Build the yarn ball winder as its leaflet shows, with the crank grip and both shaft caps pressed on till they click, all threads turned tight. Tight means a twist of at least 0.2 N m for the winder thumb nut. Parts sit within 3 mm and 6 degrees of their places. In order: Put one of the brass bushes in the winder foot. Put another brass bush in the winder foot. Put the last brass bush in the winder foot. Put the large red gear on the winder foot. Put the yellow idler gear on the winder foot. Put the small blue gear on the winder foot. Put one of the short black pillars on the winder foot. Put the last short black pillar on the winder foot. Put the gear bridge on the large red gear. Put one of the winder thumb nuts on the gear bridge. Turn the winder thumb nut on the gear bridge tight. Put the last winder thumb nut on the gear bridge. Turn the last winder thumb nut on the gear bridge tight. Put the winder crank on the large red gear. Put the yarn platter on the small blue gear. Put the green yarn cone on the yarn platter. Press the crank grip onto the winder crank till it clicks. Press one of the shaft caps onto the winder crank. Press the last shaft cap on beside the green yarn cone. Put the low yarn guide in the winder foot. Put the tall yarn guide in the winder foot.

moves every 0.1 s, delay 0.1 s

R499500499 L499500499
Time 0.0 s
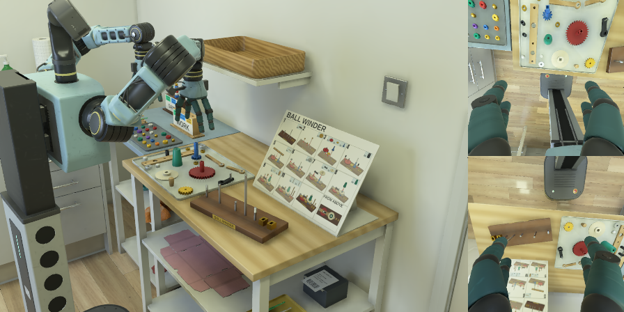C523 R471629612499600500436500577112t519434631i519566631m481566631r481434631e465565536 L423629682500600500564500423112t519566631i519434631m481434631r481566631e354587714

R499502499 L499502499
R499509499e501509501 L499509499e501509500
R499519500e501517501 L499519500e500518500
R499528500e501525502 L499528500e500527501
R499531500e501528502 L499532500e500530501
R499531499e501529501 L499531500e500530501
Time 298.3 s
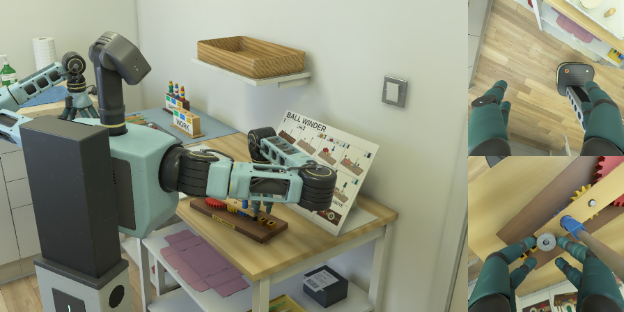C523 R524688584500600500487500599030t519477631i519523631m481522631r481477631e551635513 L376645635500600500588500453112t519566631i519434631m481434631r481566631e317622599

hold
R500499499500503500500t500504500i500495500m500496500r500505500
R500499498500509500500
R499499495500527500500t500504500i500495500m500496500r500505500
R499500491500547500500t500505499i500491497m500493498r500508498
R497500489500562500500t500517493i500473487m500475488r500525488
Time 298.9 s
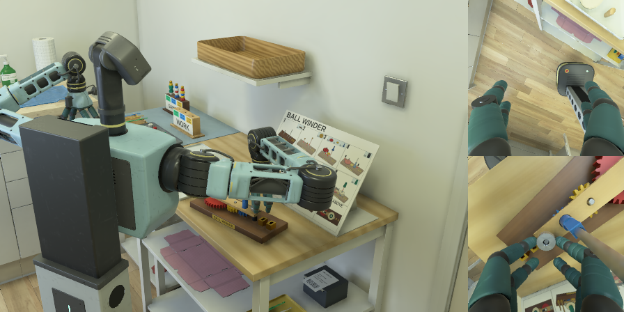C523 R524688584500600500494500600025t519480631i519521632m481519631r481481631e551635513 L376645635500600500588500453112t519566631i519434631m481434631r481566631e317622599

R496500489501570500500t500527486i500459475m500463477r500537476
R494500489501573500500t500525487i500462477m500471481r500529481
R492499490501574500500t500523490i500464480m500480488r500520488
R491499492500575501500t500521491i500466482m500482490r500518490e500497498
R490499494500575501500t500520492i500468484m500484492r500516491
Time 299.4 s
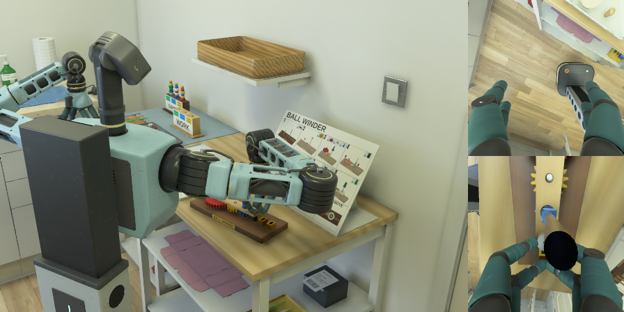C523 R522688580501600500578500562020t519483630i519519631m481505626r481495626e551635510 L376644635500600500588500453112t519566631i519434631m481434631r481566631e317622599

R489499496500575501500t500519492i500469485m500485492r500515492
R489499498501572500500t500518493i500471487m500487493r500514493
R491499499501554500500t500517494i500473488m500488494r500512494
Rt500516494i500474489m500490495r500511494
Rt500515495i500476490m500491496r500509495
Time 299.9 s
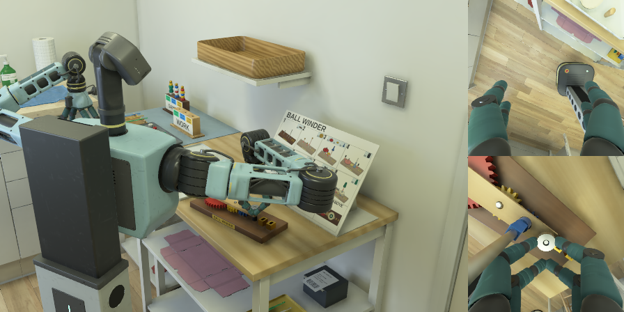C523 R518688579500600499599500484021t519482630i519519631m481506626r481495627e551635511 L376645635500600500588500453112t519566631i519434631m481434631r481566631e317622599

Rt500514495i500477491m500492496r500508496
Rt500513495i500478491m500493496r500507496
Rt500513496i500479492m500494497r500506497
Rt500509497i500484495m500496498r500504498
R500499498500499500500t500503499i500495498m500498499r500502499
R501499498500495500500t500499500i500501500m500501500r500499500
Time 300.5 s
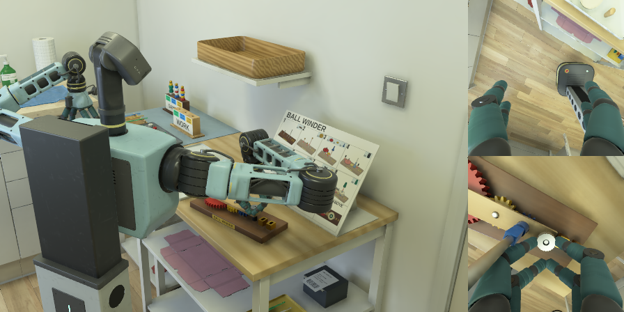C523 R517688579500600500596500472022t519481631i519519631m481506627r481494627e551636511 L376645635500600500588500453112t519566631i519434631m481434631r481566631e317622599

R504500498500476500500t500497500i500503500m500503500r500497500
R507500498500456500500t500496500i500504500m500504500r500496500
R510500499500438500500
R511500501500429500500t500499500i500501500m500505501r500495501
R511500504500426500500m500509502r500491502
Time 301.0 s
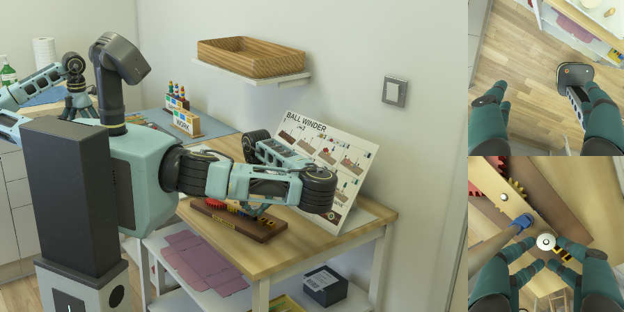C523 R520688579500600500599500515030t519477631i519524631m481510627r481490627e551635510 L376644635500600500588500453112t519566631i519434631m481434631r481566631e317622599

R510499506499424499500m500510503r500490503
R508499508500424499500m500509503r500491503
R507499509500424499500r500494502e500498509
R505500510500424500500
R503500510500428500500m500502501
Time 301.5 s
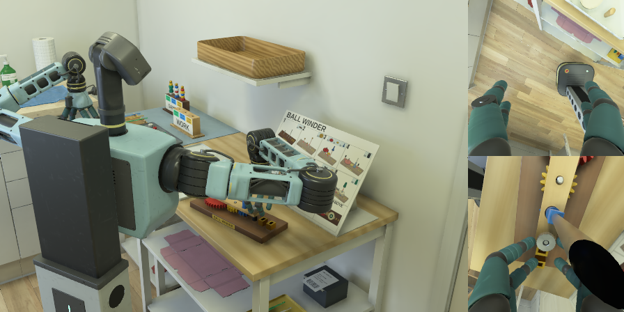C523 R523688582500600500533500594030t519477631i519524631m481522631r481478631e551635511 L376644635500600500588500453112t519566631i519434631m481434631r481566631e317622599

R501500507500446500500
R500499504500467499500r500499500
hold
hold
hold
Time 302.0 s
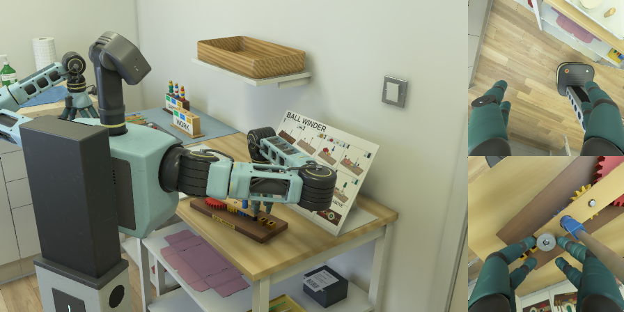C523 R524688584501600500486500599030t519477631i519524631m481523631r481477631e551635513 L376645635500600500588500453112t519566631i519434631m481434631r481566631e317622599

hold
R500500499500503500500t500504501i500494500m500495500r500504501
R500500498500509500500
R500500495500527501500t500505500i500494500m500495500r500505500
R499500491500546501500t500505498i500492497m500493497r500507497
R498500489501562501500t500514494i500478490m500480491r500520491
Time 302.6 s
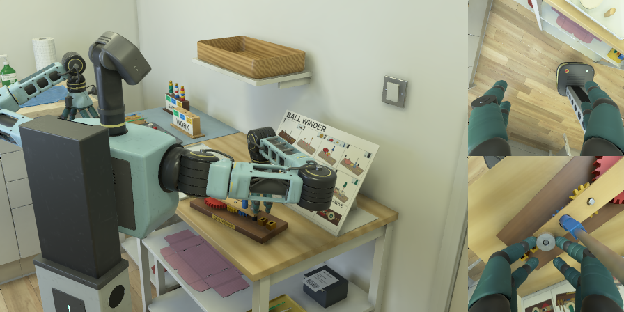C523 R524688584501600500494500600024t519480632i519520632m481518631r481481631e551635513 L376645635500600500588500453112t519566631i519434631m481434631r481566631e317622599

R496500488501570500500t500521490i500468483m500472485r500528485
R494499489500573500500t500519492i500470485m500479489r500521489
R492499490500575500500i500471486m500486493r500514493
R490499492500575501500i500472487m500488494r500512494e500498498
R489499494501575501500t500517494i500473488m500489495r500511495e500498499
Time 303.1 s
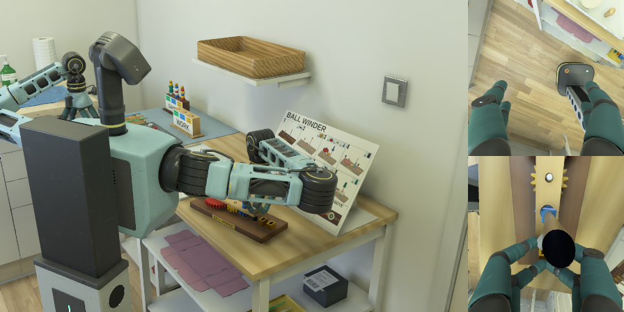C523 R522688580500600499578500562021t519482630i519519631m481505626r481494626e551636510 L376644635500600500588500453112t519566631i519434631m481434631r481566631e317622599

R489499496501575501500t500516494i500474488m500490495e500499501
R489499498500571500500i500475489r500510495e501501503
R491499499500553500500t500515495i500476490m500492496r500509496
R495499499500532500500t500514495i500477491m500493497r500508497
Ri500478491r500507497
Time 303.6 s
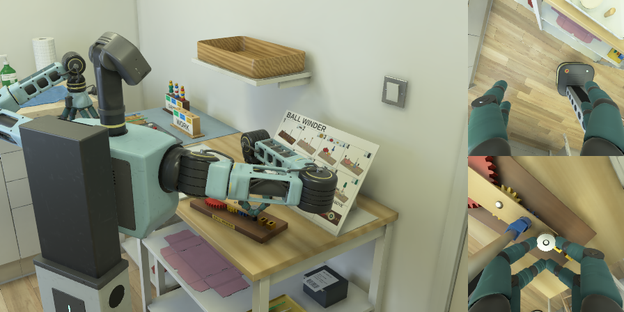C523 R518688579500600499598500479021t519482631i519519631m481505626r481494627e551636511 L376645635500600500588500453112t519566631i519434631m481434631r481566631e317623599

Rt500513495i500479491m500494497r500506497
Rt500512496i500480492m500495498r500505498
Ri500481493m500496498r500504498
Rt500509497i500486495m500497498r500503498
Rt500503499i500495498m500499499r500501499
R501499499500495500500t500499500i500501500m500501500r500499500
R504499498500477500500t500497500i500503500m500503500r500497500
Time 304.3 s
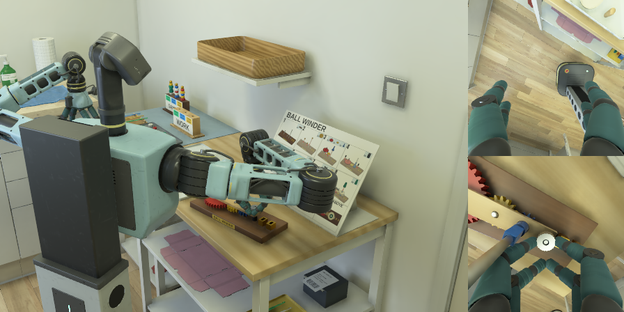C523 R518688579500600499596500472022t519481631i519519631m481506627r481493627e551636511 L376645635500600500588500453112t519566631i519434631m481434631r481566631e317622599

R507499498500455500500t500496500i500504500m500504500r500496500
R510500499500438500500
R511500501500429500500t500499500i500501500m500507502r500493502
R511500504500426500500m500509503r500491503
R510500506500424499500m500510503r500490503
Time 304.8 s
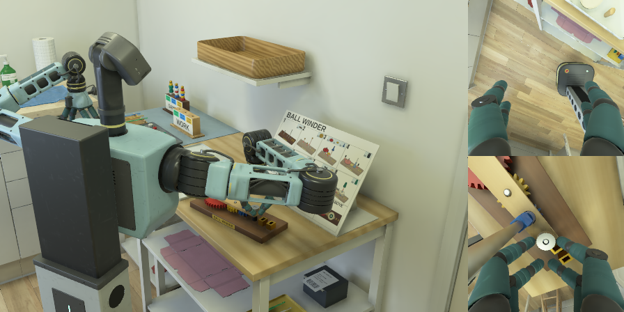C523 R520688579500600499597500524031t519477631i519524631m481511627r481488627e551635510 L376644635500600500588500453112t519566631i519434631m481434631r481566631e317622599

R508500508500424499500m500508502
R507499509500424499500m500505502r500495501e500498509
R505499510500424500500m500503501r500497501
R503499510500427500500m500502501
R501500507500446500500
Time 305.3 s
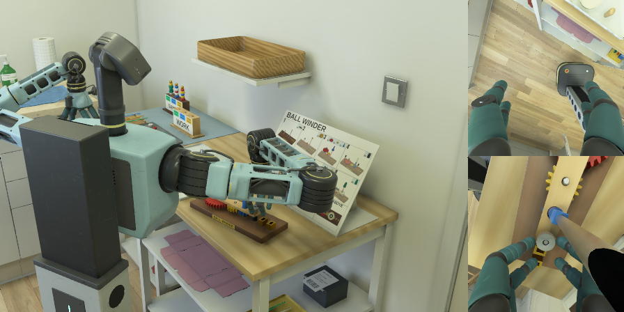C523 R524688583500600500524500597030t519477631i519523631m481522631r481478631e551635512 L376644635500600500588500453112t519566631i519434631m481434631r481566631e317622599

R500500504500467499500
hold
hold
hold
hold
